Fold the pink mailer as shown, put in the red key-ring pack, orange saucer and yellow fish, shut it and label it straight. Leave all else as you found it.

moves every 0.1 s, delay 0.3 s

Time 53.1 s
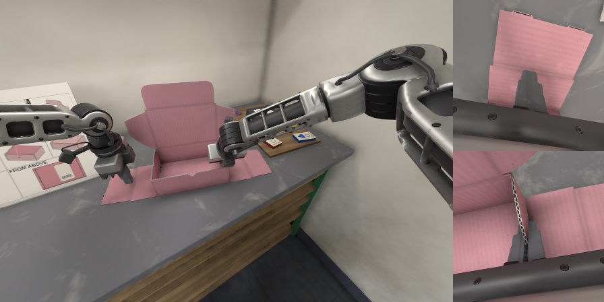C539 R497601361486583554597500525002e565520315 L424598334498600507476493597000e395520271 E489539

L474512501e495507495
L493513501
L502509502
hold
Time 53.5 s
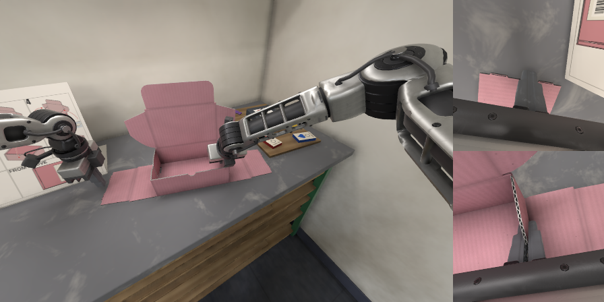C539 R498601361486583554597500525002e565520315 L403602333498600507476493597000e388523264 E489539

hold
L508503504
L515503506
L514503505
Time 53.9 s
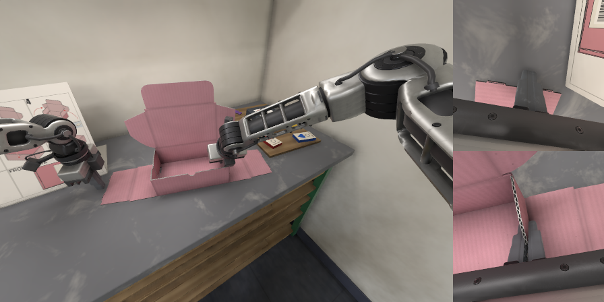C539 R497601361486583554597500525002e565520315 L403604333498600507476493597000e388524265 E489539

L507502503
L507498503
L507494503500501497500
L508491503503501488500
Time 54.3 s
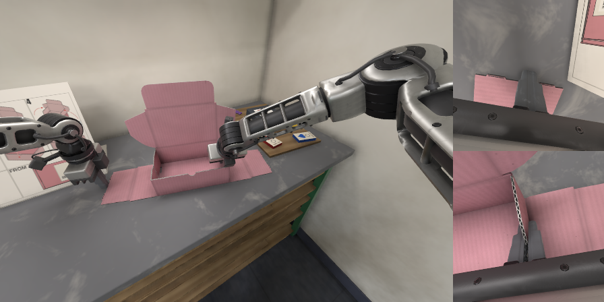C539 R498601362486583554597500525002e565520315 L406604334497600507475493597000e389524266 E489539

L510490503505500478500
L511491503507500470500
L505493503507500468500
L511498504508500468500
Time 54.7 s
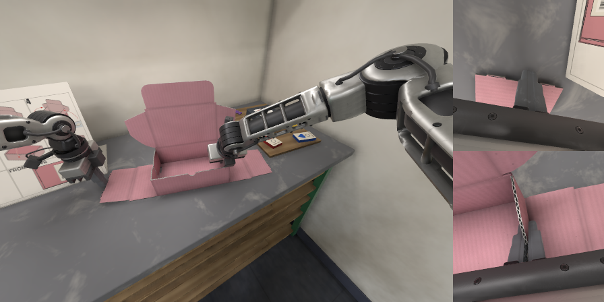C539 R498601361486583554597500525002e565520315 L406602334502600508475493597000e388524264 E489539

L519502506508500469500
L523507508507500472500
L525509509506500476500
L524508507504500484500
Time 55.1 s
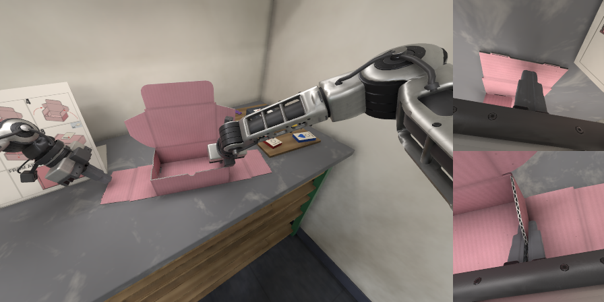C539 R497601361486583554597500525002e565520315 L412598335550584520472494596000e381532256 E489539

L519506506502500492500e504507505
L516503505503503498500
L512500504508506502500
L510494504519516509500
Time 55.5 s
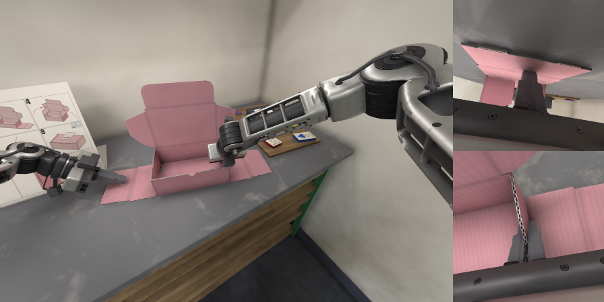C539 R498601361486583554597500525002e565520315 L421601338572564526470495595000e382543256 E489539

L509487504530526515500
L514482505536531521500
L519481506538532524500
L523482507539532523500
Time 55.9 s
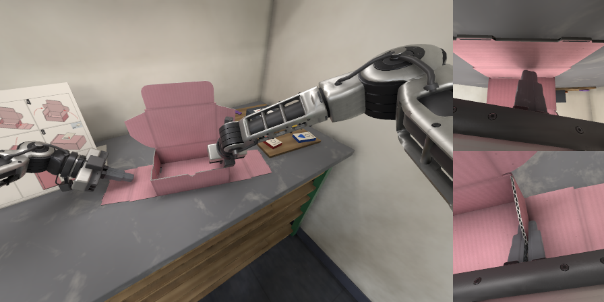C539 R498601361486583554597500525002e565520315 L426600339572564526483480596000e383543257 E489539

L522484507537531521540e499493500
L515485506532527517540e498495497
L507486504525521512533e497497495
L501492502514512506500
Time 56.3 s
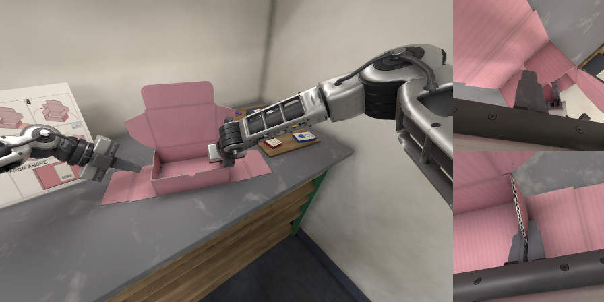C539 R497601361486583554597500525002e565520315 L435591341563571533544433559000e381540255 E489539

L500498502
hold
hold
hold
